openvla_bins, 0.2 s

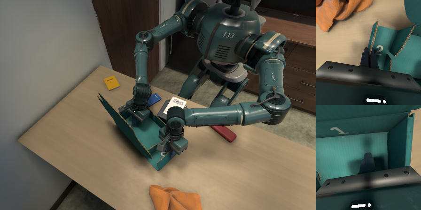R -118 93 820, -24 72 65, -76 -55 33, 0. L 54 205 683, -3 78 63, -66 -49 57, 2. Base. Camera 734, -1 -59 -81

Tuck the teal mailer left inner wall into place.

128 128 128 128 128 128 1 123 114 117 128 128 128 0 128 128 128
